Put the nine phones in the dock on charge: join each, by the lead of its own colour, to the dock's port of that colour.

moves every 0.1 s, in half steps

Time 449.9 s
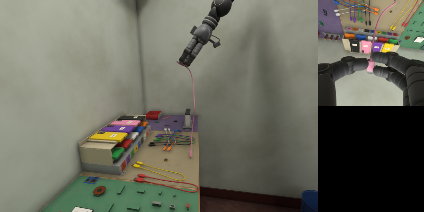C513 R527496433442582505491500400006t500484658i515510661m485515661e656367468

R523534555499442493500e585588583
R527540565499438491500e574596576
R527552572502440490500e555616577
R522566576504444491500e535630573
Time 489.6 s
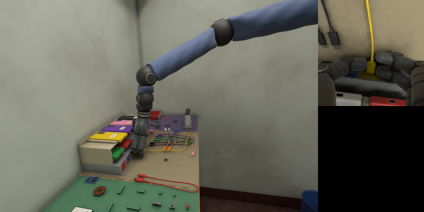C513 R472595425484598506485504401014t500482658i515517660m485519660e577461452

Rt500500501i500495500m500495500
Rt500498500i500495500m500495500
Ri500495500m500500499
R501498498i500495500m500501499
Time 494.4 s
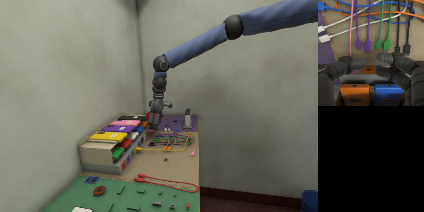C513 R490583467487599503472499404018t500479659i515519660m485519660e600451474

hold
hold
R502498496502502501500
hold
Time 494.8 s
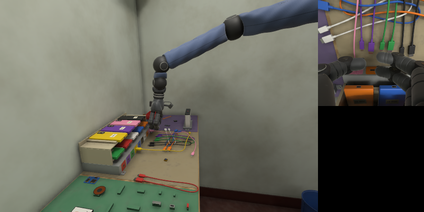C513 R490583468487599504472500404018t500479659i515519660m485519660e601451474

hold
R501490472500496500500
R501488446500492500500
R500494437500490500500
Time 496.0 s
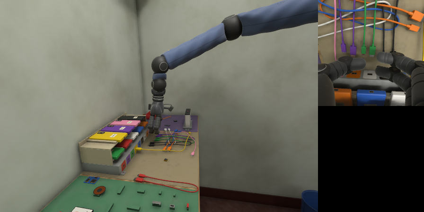C513 R491587455493600504479503402018t500479659i515519660m485519660e591453467

R511544489505502476500e432528439
R509540493506500481500e447530445
R508532497505500489500
R505524498
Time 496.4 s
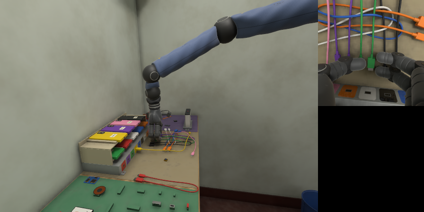C513 R493595454505600507478508403018t500479659i515519660m485519660e585457461

R504512500501500498500
hold
R500498496
Rm500501501
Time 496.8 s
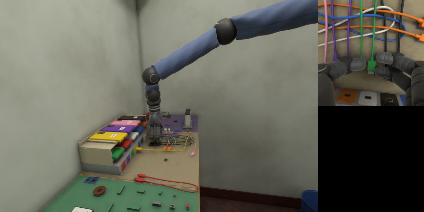C513 R493597455506600507479508403017t500479659i515519660m485518659e584458460

Rm500502501
hold
hold
Rm500503502
Rt500505500i500496500m500498501
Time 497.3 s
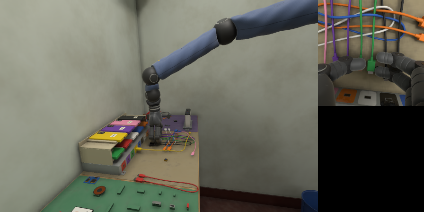C513 R493597455505600507479508403017t500479659i515519660m485519659e584458460

Ri500495500m500496501
Rt500505500i500495500
Rt500504500i500495500m500495500
Rt500499500i500495500m500500501
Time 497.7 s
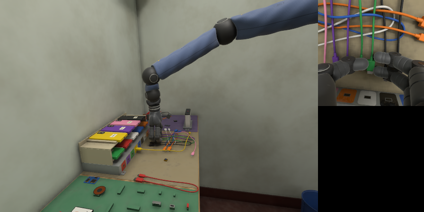C513 R493596454505600507479508403008t500484659i515514660m485515660e584458460

Ri500495500
Ri500495500
Rt500502499i500499499m500498499
Rt500504498i500499498m500497498
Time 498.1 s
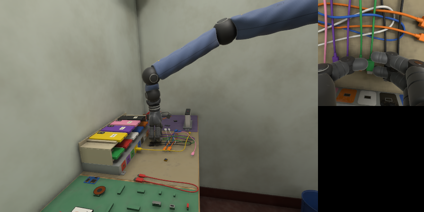C513 R493597455505600507479508403006t500483659i515509660m485514660e584458460

Rt500505498i500499498m500496499
R501496498t500505498i500498499
R503482497501500507500t500506497i500498499m500495498
R503468497503500514500t500506497i500498499m500494497
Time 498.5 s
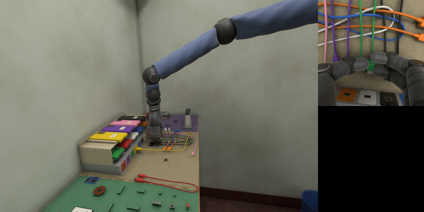C513 R493594455502600508478508403005t500485659i515508659m485515661e588456464

R503458497504500517500t500506497i500498499m500493496
R504460495503498514500
R502476496t500507496i500498499m500491495
R499490497
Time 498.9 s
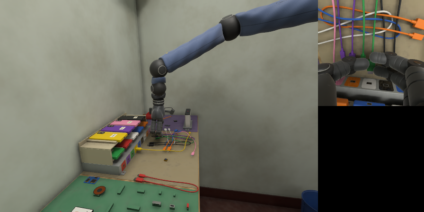C513 R493588454494599510479508403003t500485659i515506658m485516661e593453468

R499498497500500500500
Rt500508496i500498499m500489495
hold
R502494494500498500500
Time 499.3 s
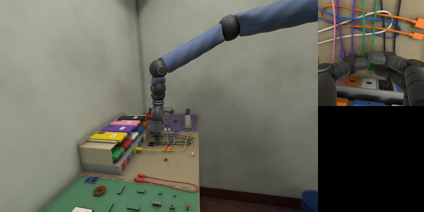C513 R493588455494599509479508403002t500486659i515504657m485516662e593453468

R501482477498488499500t500508496i500498500m500487493
R500468452498476499500
R494466426496464498500e483476484
R488472404494458498500e470476473
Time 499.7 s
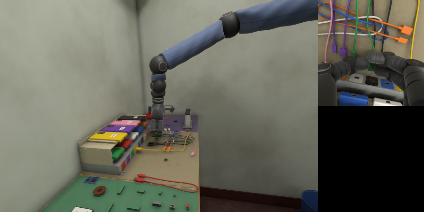C513 R492584445493600506496506400001t500486659i515503657m485517662e591448467

R483482395494456498500e461484462
R481492395494458498500
R484500394495458496500
R479500398495460496500
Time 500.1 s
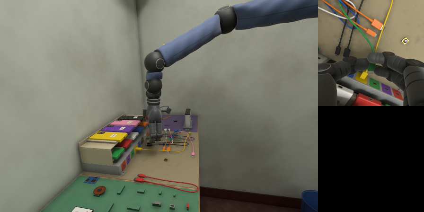C513 R488582422494600501528502404001t500486659i515503657m485517662e583445458

R478518406497468497500
R481536425496476498500e457528447
R484548450498486499500
R488546476
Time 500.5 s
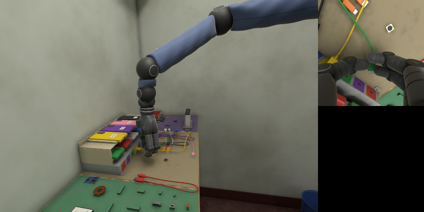C513 R483590406496600498546500411001t500486659i515503657m485517662e573450448

R497538492
R500530496t500505497m500489494
R502514496t500502499m500496498
Rt500499500i500501500m500501500
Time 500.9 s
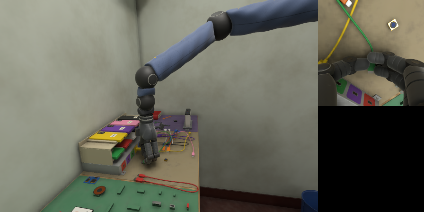C513 R482597405496600497546500411001t500486659i515503657m485516662e572455446

Rt500498500i500502500m500503500
Rt500496500i500504500m500504500
Rt500495500i500505500m500505500
Rt500494500i500513502m500504499
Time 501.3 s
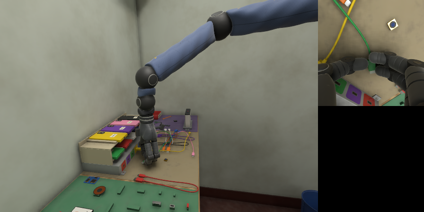C513 R482596405496600497546500411008t500482659i515506657m485520662e572455446

Ri500512503m500500499
Rt500498500i500510503m500499499
Rm500498499
R501496498
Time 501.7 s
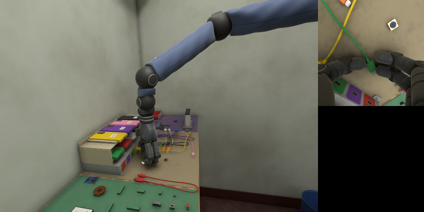C513 R482596405496600497546500411019t500478659i515518660m485521661e572455446

R499484497
R497470497499500502500i500501500
R494456493498500506500
R490452492496500509500
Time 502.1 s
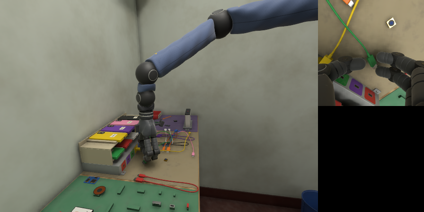C513 R481591404494600497546500411019t500478659i515519660m485520660e573452448

R489452491494500508500e513478521
R490460492495500507500
R494478493498500506500
hold
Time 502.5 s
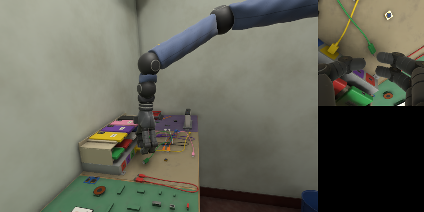C513 R479583403488599494546500411019t500478659i515519660m485520660e576448451

R501496498
hold
hold
hold
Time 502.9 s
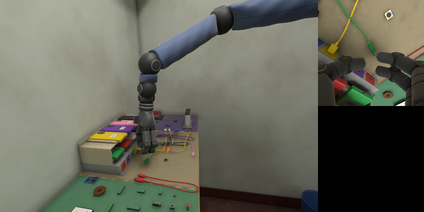C513 R479583403488599494546500411019t500478659i515519660m485520660e576448452

R497506501500510511500
R495512507498520521500
R495516511497524529500
R492516510500526532500
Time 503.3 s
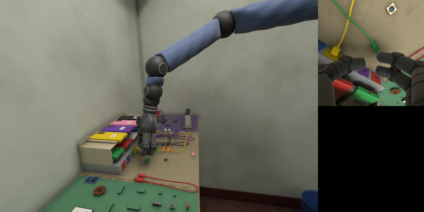C513 R477586405474596495535505406019t500478659i515519660m485520660e583452459

R492520508501524529500
R492520503501518524500
R497522501500510515500e514530512
R498520499501504507500e502520501
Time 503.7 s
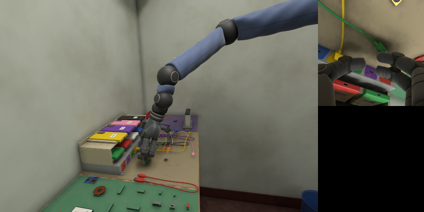C513 R476591407458591501520510403019t500478659i515519660m485520660e588459464

R497510501501502503500e497510497
R495504502
R493500501
R492498503
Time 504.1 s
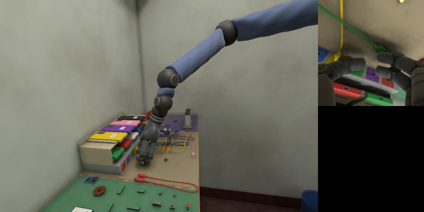C513 R474593408457590501519510402019t500478659i515519660m485520660e587460463

R489502506
R486502507
R492486503500496500500
R501468498499490497500
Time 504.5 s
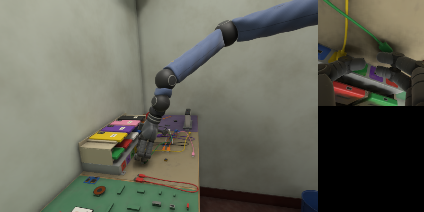C513 R472592410457590501520510403019t500478659i515519660m485520660e587460463

R507456494500474489500
R510452491501458483500
R511452489502452479500e479446478
R512452488503448477500e469438465
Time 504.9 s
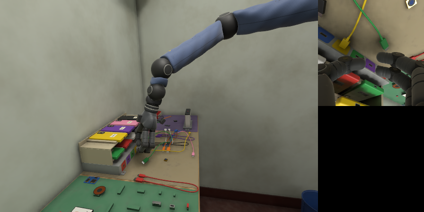C513 R474583408469594491547507412019t500478659i515519660m485520660e585450461

R511448485505446476500e459444453
R510448487509448478500e459444448
R511458489510454482500e459454446
R508466490508462486500e466462451
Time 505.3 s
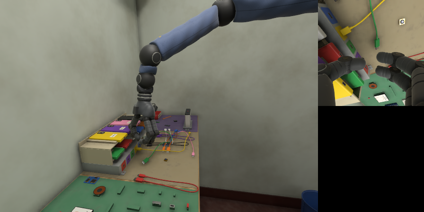C513 R477573405488598487577501437019t500478659i515519660m485520660e578437452

R505476493506480492500
hold
hold
R500498500500500500500
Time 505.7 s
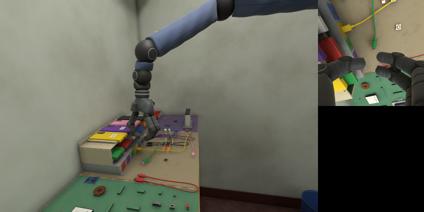C513 R477571405492599489583500444019t500478659i515519660m485520660e575433448

R499498497
hold
R502500496i500501500m500501499
R504518495504502500500
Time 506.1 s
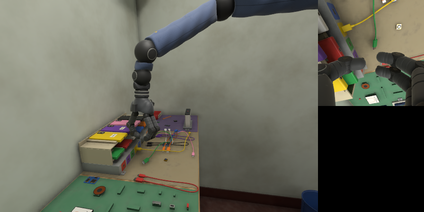C513 R477571405493599488583500444019t500478659i515519660m485520660e575433448

R507540494510506498500m500501500
R507556494510508498500
R508562492512508498500
R509562493512508496500
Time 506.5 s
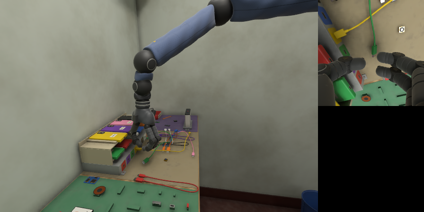C513 R479583404494600496580502440020t500478659i515520660m485521660e571440444

R509558493512508496500e473538465
R507550494510506498500e475534466
R504538495507504499500
R503528497
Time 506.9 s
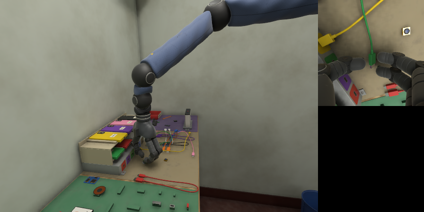C513 R480594404497600503577504436020t500478659i515520660m485521660e566447438

R504524500
R501510498
R502502496
hold
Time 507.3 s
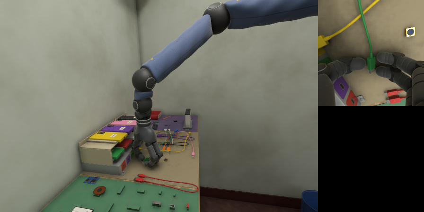C513 R480598404497600503577505436020t500478659i515520660m485521660e566449437

Rt500506499i500495500m500495500
hold
Rt500505500i500495500m500495500
Rt500503500i500495500m500495500
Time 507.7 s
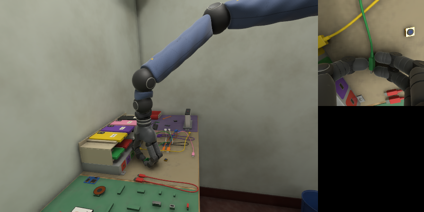C513 R480598404497600503577505436009t500484659i515515660m485516660e566449437

Ri500495500m500495500
Rt500503500i500495500m500495500
Rt500498500i500498500m500500499
Rt500502498i500498498m500498498
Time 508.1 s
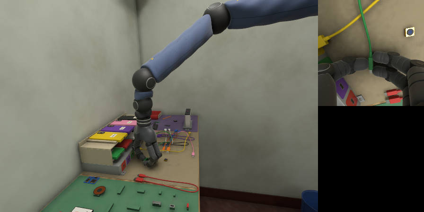C513 R480598404497600503577505436006t500484659i515512661m485513660e566449437

Rt500505496i500496497m500496497
Rt500508495i500495496m500494497
R501488498i500495497
R501474498t500506498m500494498
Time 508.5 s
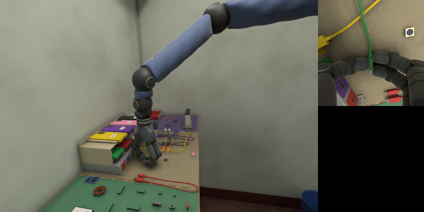C513 R480597404496600503577505436003t500486657i515511659m485512659e566449437

R501466498i500495498
R501464498
R501470498t500507497i500494498m500493497
hold
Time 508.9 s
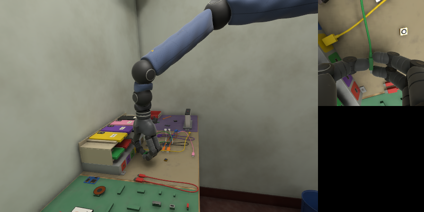C513 R480590404496600503577505436003t500487658i515511660m485512660e567444439

hold
hold
hold
R508474497494498504500
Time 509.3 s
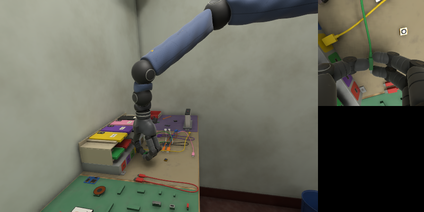C513 R480590403496600502577504437002t500487658i515511660m485512660e567444439

R516448494485496509500
R524426495479496513500e559466577
R526414494475496513500e571462584
R526408494472496515500
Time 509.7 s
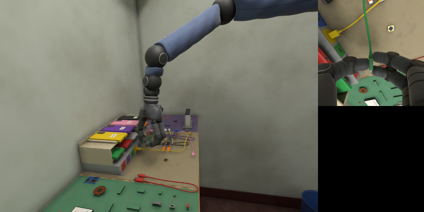C513 R485574402486598487579503438002t500487658i515511660m485512660e580436454

R525408493472496515500
R526410495475496513500i500493496
R524410499475494513500e579484565
R525412502478494512500
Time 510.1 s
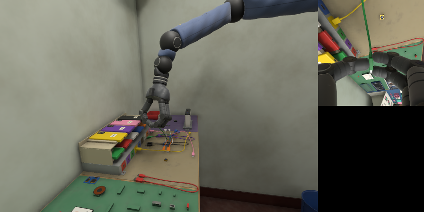C513 R490554402476592469581501441002t500487658i515511660m485512660e599431471

R526416506480496511500
R524416510483496510500
R525420513484494508500
R523420512484494506500e562486534
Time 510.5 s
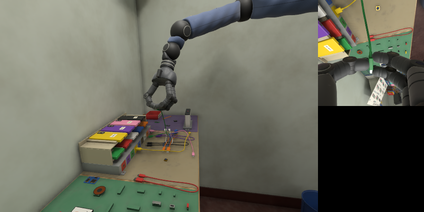C513 R496536404471586457583500444002t500487658i515511660m485512660e615428481

R522420516486496507500e559484529
R524422516488494508500e561490530
R526424521488494508500e560494527
R523430523489494506500e554492522
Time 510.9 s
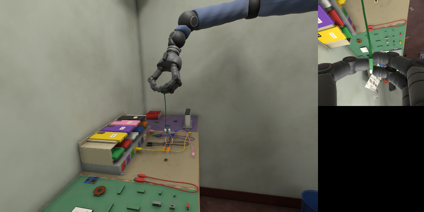C513 R501519409467579449585500447002t500487658i515511660m485512660e629424488

R521438522490496504500e548496520
R521440524490496504500e545496517
R522442526492494503500
R521444528492494503500
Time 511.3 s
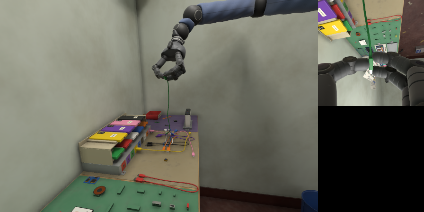C513 R505507415467575442586500450002t500487658i515511660m485512660e640421491

R519444527492496503500
R520450526494496504500
R518456520495496502500
R509472510
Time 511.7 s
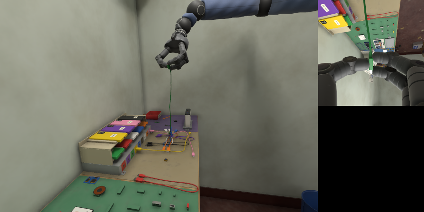C513 R509497421466571438588500452002t500487658i515511660m485512660e649420494

R502488501
hold
hold
hold
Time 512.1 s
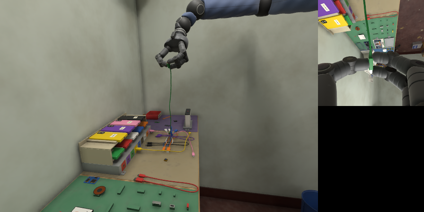C513 R509496421467571438588499452002t500487658i515511660m485512660e649420494

hold
hold
R505476504500498500500
R508454512
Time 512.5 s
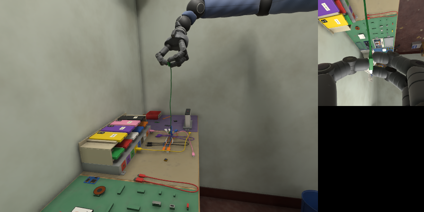C513 R510493422467571438588500453002t500487658i515511660m485512660e649419494

R512442518500498500500e518474499
R513440521500498500500e517472496
R513436521500496500500e515472495
R514438519
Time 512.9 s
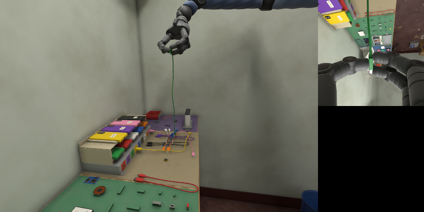C513 R513480427468571437589500454002t500487658i515511660m485512660e654413493

R516438518500496500500
R522440516
R527444513500496500500
R530448510
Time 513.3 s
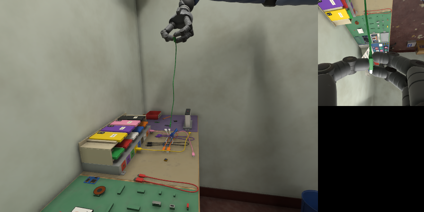C513 R518468431469570436590500457002t500487658i515511660m485512660e659408493

R531454509501496498500
R528460505501496498500
R515476500
hold
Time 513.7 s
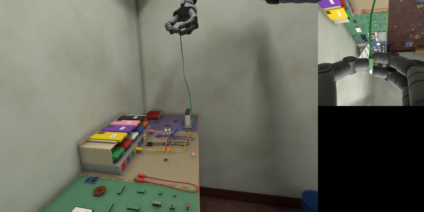C513 R523461433471571436591500458002t500487658i515511660m485512660e663406492

R502498496
Rt500506498m500493496
hold
hold
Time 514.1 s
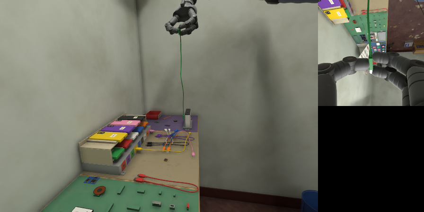C513 R523461433471571436591499458002t500487658i515511660m485512660e663405492

hold
hold
hold
hold
